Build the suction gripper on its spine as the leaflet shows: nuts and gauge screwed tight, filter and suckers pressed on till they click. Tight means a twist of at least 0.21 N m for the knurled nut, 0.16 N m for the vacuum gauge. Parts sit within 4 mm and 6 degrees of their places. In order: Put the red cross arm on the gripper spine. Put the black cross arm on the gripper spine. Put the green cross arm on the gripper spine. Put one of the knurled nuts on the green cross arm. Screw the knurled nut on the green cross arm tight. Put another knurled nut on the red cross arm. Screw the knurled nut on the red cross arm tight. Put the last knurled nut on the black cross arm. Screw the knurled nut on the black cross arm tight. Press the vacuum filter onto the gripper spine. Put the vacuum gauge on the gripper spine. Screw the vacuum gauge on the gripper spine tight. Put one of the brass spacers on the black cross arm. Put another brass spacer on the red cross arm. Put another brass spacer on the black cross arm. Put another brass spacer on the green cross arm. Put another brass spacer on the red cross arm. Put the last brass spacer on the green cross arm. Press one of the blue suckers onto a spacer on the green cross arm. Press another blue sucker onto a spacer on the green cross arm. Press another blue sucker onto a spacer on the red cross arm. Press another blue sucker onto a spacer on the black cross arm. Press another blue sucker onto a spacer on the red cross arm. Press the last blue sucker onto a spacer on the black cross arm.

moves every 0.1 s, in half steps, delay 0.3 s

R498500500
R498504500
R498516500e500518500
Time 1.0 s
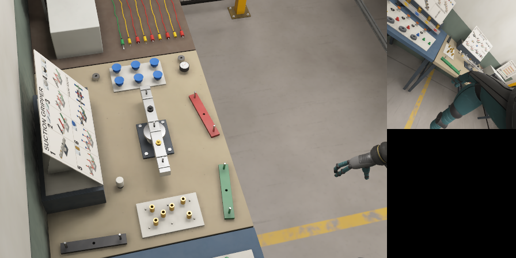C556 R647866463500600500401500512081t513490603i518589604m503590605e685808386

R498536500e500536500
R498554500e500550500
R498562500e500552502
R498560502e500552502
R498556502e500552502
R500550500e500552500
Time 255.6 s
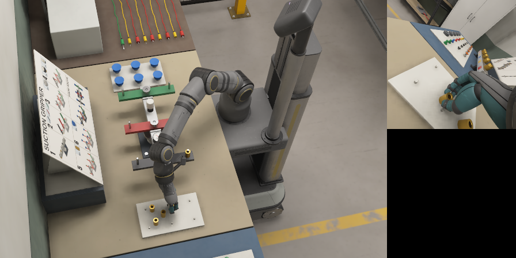C556 R499910453500600500526500403011t512526604i520549605m505550605e525851547

R470408529500532500500i498493497
R449416549500536500500i498492497m500494497
R429430567500536500500
R421440577500536500500
R419442579500538500500
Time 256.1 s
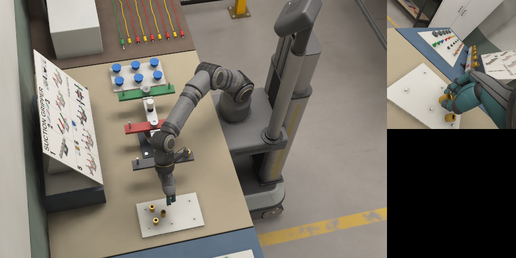C556 R496896456500600500511500401010t513526604i520549605m505549605e529847549

R421438581500538500500
R425434579500538500500
R429432577500536500500
R439440567500526500500
R449454557500516500500
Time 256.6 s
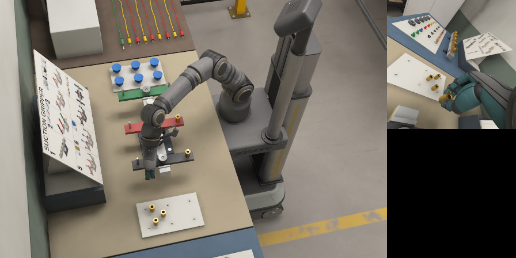C556 R478881474500600500480500402010t513526604i520549605m505549605e532840559

R467480537500508500500
R480500522
R492512508
R498514504
R500510502
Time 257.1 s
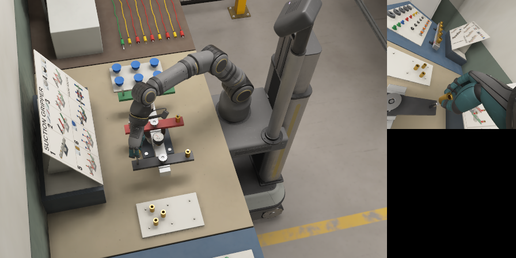C556 R469872484500600499468499405010t513526604i520549605m505549605e532840561

R500506502
hold
hold
Rt501514496
hold
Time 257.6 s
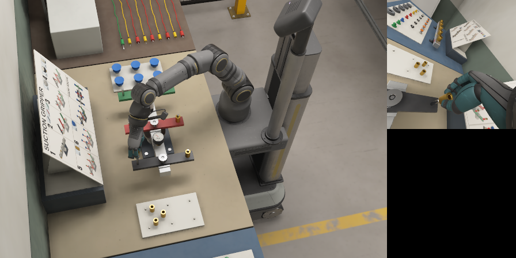C556 R468875485500600500467500405010t513526604i520549605m505549605e532839562

hold
R500502500
R498506500498500498500
R498510500
R498512500
R500512500
R500512500
R500510500
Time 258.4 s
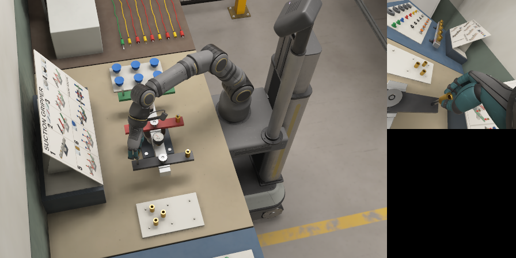C556 R468876484500600499467499405010t513526605i520549605m505549605e532839562

R500508502
R500506502
R500504502
hold
hold
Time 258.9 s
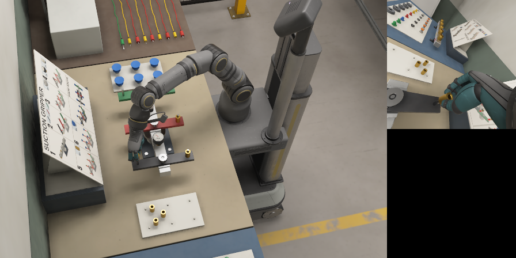C556 R468879484500600499467499405010t513526605i520549605m505549605e532839562

hold
R498512502
R498526502
R498538502
R500538502
R500530502
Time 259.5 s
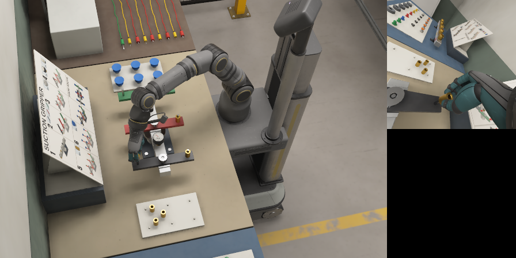C556 R468881484500600499467499405010t513526605i520549605m505549605e532839562

R500518500t501511496i499494498m500496498
R500510500t500504499i500498499m500499499
Rt500499500i500501500m500501500
Rt500499500i500501500m500501500
Rt500498500i500502500m500502500
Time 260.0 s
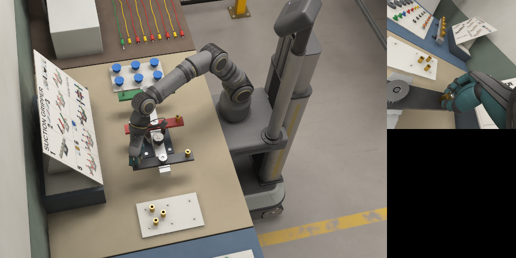C556 R468887484500600499467499405011t513526604i520549605m505549605e532839563

Rt500498500i500503500m500502500
Rt500495500i500507500m500507500
Rm500506500
Rt500498500
hold
Rt500501500
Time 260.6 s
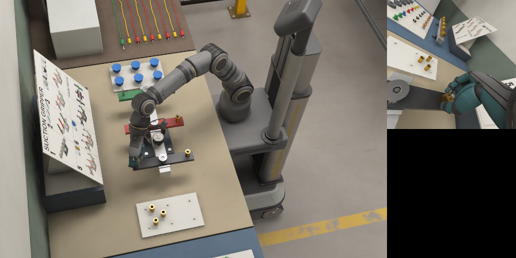C556 R468887484500600499467499405021t512521605i521555605m505555605e532839563

Ri499500500
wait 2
R500480502
R500462500
R502444492
R508444478t500498500i500502500m500502500
R519462448500508500500
R531486417500518500500
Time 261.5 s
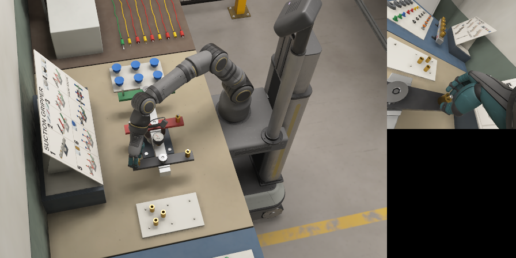C556 R468885484500600499467499405024t512521605i520558605m505558605e532839563

R540518399500530500500
R544540393500538500500
R546560399500542500500
R544572407500542500500
R537580427500538502500
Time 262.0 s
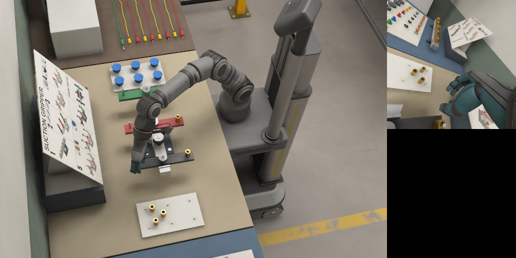C556 R473879472501600499459500409028t512519605i520559606m505559605e532842556

R527582448500534502500
R514576472500524502500
R506566488500514500500
R500548500500506500500
R500528502
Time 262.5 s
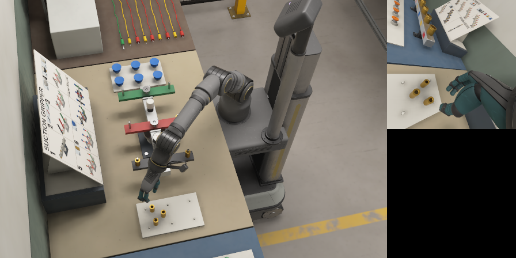C556 R481894453500600500434500424028t512519605i520560606m505560605e536847543

R498514502
R498506502
hold
hold
hold
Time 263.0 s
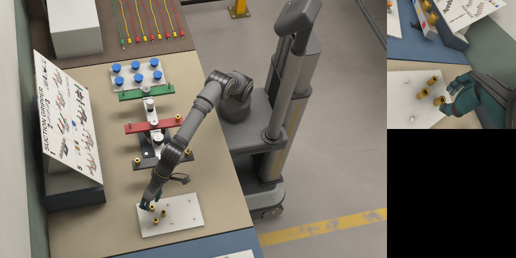C556 R482904451500600500430500429028t512519605i520560606m505560605e537848540

R500512502
R500524502t500504500i500497500m500497500
R500534502t500506500i500494500m500495500
R500530502t500506500m500495500
R500522502t500505500i500494500m500495500
Rt500505500i500494500m500495500
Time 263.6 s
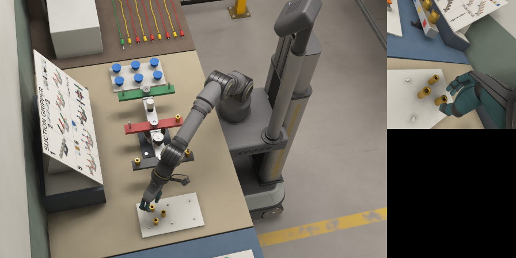C556 R482906451500600500430500429027t512519605i520559606m505559605e537848540

R498502502t500505500i500494500m500495500
Rt500501499i500498499m500499499
Rt501507498i500497499m500498499
Rt501512496i499495498m500496498
Rt502515495i499494497m500494497
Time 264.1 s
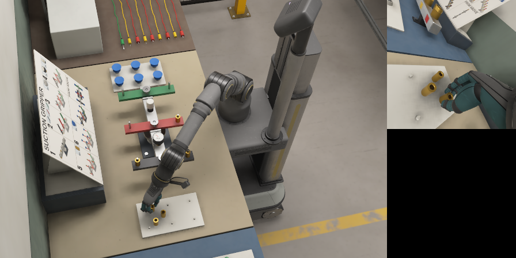C556 R482910451500600500430500429013t512526605i520551606m505552606e537849539

R500496502t501513496
R500478502500502500500t501513496i499493498m499493498
R500454502
R498418502500504500500
R498392508500504500500t501511497i498494498m500495498
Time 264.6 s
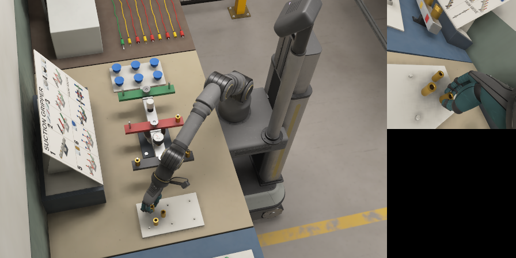C556 R482911452500600500430500429011t513528604i520550605m506552605e537849539

R495380532500506500500t501509497i498495498
R493388562500508500500
R488408594500508500500m500496498
R486430614500508500500t501511497i499494498m500495498
R484452628500508500500t501512496
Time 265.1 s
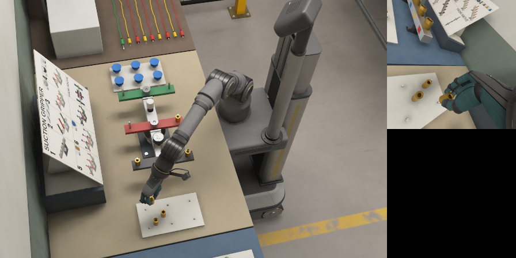C556 R482894453500600500428500431011t513528604i520550605m505551605e538847541

R484466634500508498500t501514496i499493498m500494497
R480474638500508498500
R478478638502508500500
R472482639502508500500
R468484639502508500500
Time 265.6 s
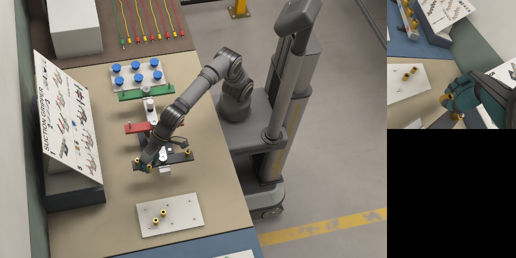C556 R479879476500600499424499435011t513528604i520550605m505551605e545835558

R464486637
R460486635
R454488633500502498500
R450490631
R444490629
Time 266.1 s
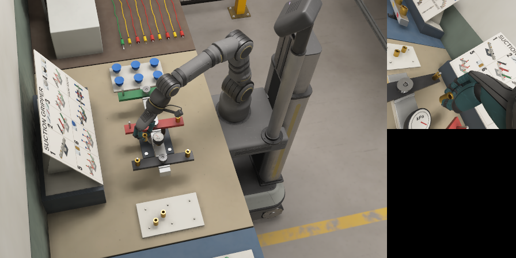C556 R473875506500600500420499439010t513528604i520551606m505551605e554831573

R442492627
R438494627
R438494625
R442496617
R448498605
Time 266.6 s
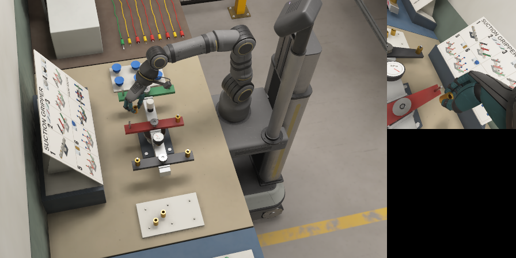C556 R463873534500600499420500440010t513528604i520551606m505551605e556830577

R463504577
R477508548
R488512522
R494510508
R498510502
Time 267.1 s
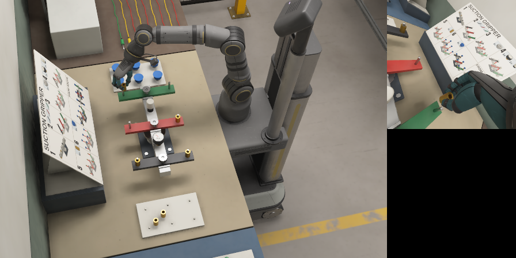C556 R451872558501600499420500440010t513528604i520551606m505551605e548831577

hold
R500504500t500513496
hold
hold
hold
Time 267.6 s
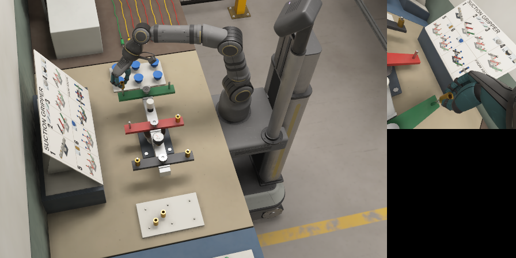C556 R450875560500600500420500440010t513528604i520551606m505551605e547832577

hold
R500504502500500502500
R500508502
R500512500498500502500
R498512500
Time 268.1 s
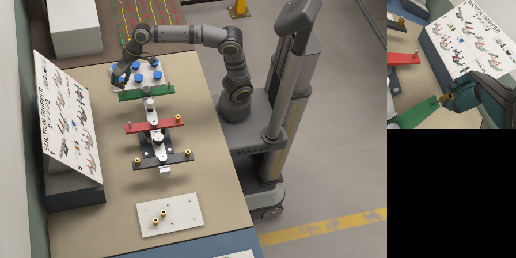C556 R450875560500600500420500440011t513528604i520550605m505551605e547832577

R498512500
R498512502
R500512502
R500510500
R500506500
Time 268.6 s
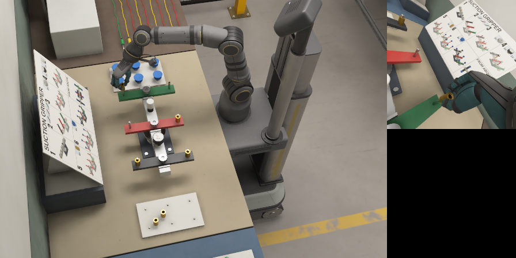C556 R450878560499600499420499440011t513528604i520550605m505551605e547831577

hold
hold
hold
R498514500
R500528500
R500538500
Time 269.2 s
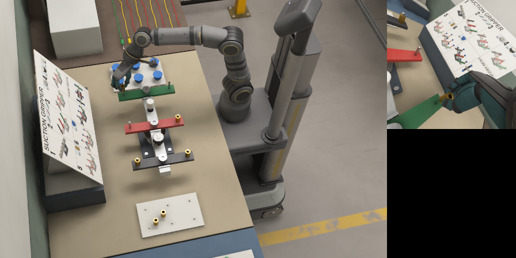C556 R450879560499600499420499440011t513528604i520550605m505551605e547831577

R500538502
R498530502
R498520500t500510497i499494498m500496498
R500510500t500503499i500498499m500499499
Rt500499500i500501500m500501500
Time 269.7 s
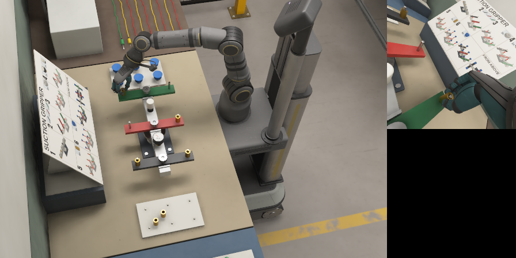C556 R450886560499600499420499440011t513528604i520550605m505551605e547832577

Rt500499500i500502500m500501500
Rt500498500i500502500m500502500
Rt500498500i500502500m500502500
Rt500495500i500506500m500505500
Ri500505500
Rm500502500
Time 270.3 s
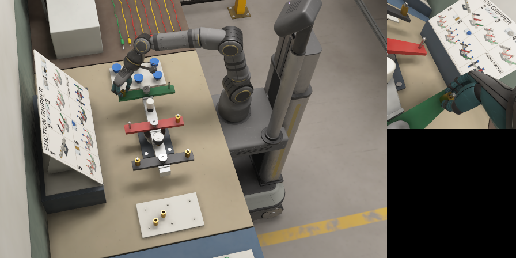C556 R450887560499600499420499440015t512525605i520553605m505554605e547832577

hold
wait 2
R498480500
R500458500
R502440492498504500500
R510436480498508498500t501498500i500502500m500502500
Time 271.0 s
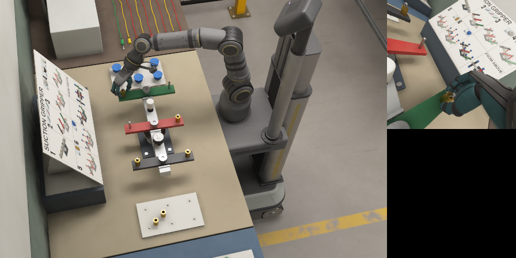C556 R450887560499600499420499440024t512521605i520558605m505557605e547832577

R527446450496514496500
R545460417494518496500m500502500
R558476393494520496500t500499500
R562488383492520496500
R564498381492522494500
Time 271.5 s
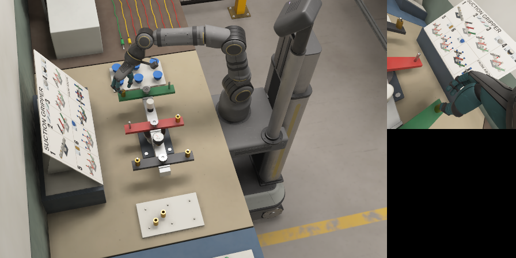C556 R453876555500600497417499445027t513520605i520559605m505559605e550831577

R564502379492522494500
R562506377492522494500
R560510377492522496500
R556514375492522496500
R552518375490522496500
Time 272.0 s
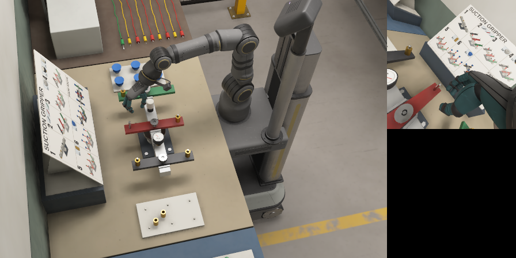C556 R466874530503600492409499459028t513519605i520560605m505560605e559830579

R548520373490522496500
R544524373490524498500
R542526371490522498500
R538528371490522498500
R534532371490522498500
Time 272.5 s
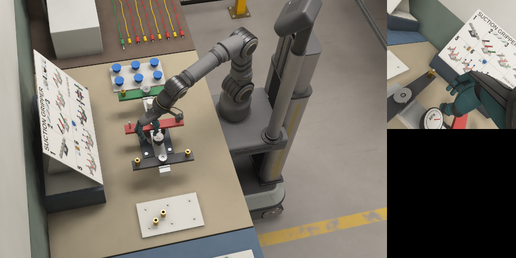C556 R478877502504599485403500474028t513519605i520560605m505560605e558830575

R532534371490522498500
R530538371490522500500
R530540373490522500500
R528544375490522500500
R526546386490522500500
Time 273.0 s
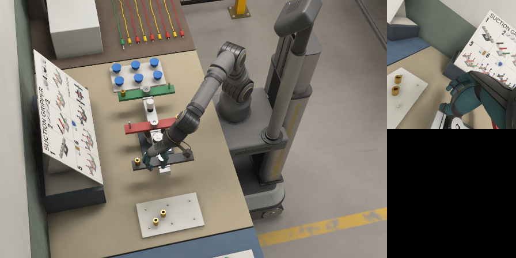C556 R486884474502598479400500491028t513519605i520560605m505560605e548834561

R520550412490518500500
R513550442492514502500
R506554472494510502500
R502556490496508500500
R500546500
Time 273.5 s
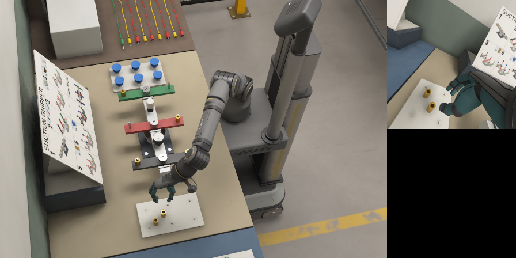C556 R492894449499596473400500506028t513519605i520560605m505560605e542846540

R498530502498502500500
R498514502
R498508502
hold
hold
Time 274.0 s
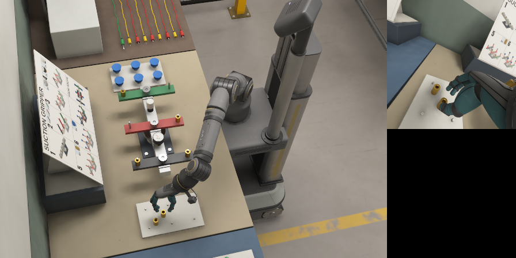C556 R492904447497596471401500511028t513519605i520560605m505560605e542850536

hold
R500512502
R500524500t500503500i500496500m500498500
R500532500t500506500i500494500m500495500
R500530502
R500520502t500505500i500494500m500495500
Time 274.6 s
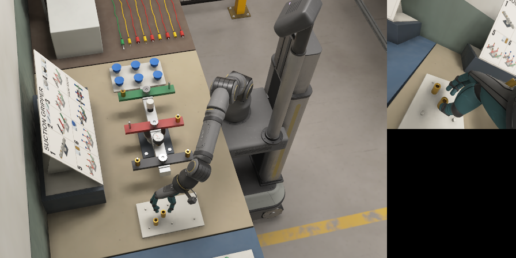C556 R492905447497595470401500511028t513519605i520560605m505560605e542850535

Rt500504500i500494500m500495500
R498502502t500504500i499494500m500495500
Rm500495500
Rt500505498m500499499
Rt501510497i499495498m500498498
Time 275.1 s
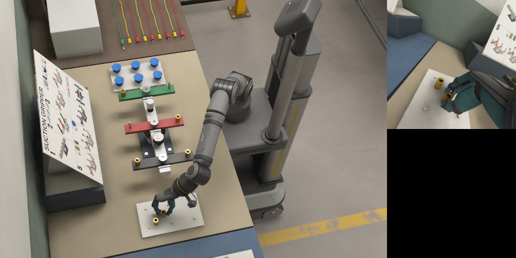C556 R492911447497596471401500511014t513526605i521552606m505553605e542851535

Rt501515495i499493497m500496497
R500496502
R500480502500502500500i499493497m499494498
R498460504500506500500
R492440520500510500500
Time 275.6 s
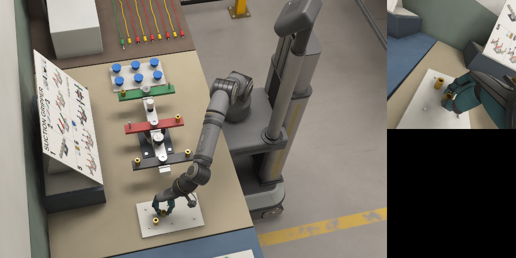C556 R492911447497596471401500511011t513527604i520550606m506551605e542851535

R487428540500514500500
R477420568500520500500
R472416591500524500500
R466416605500526500500
R464420611500526500500
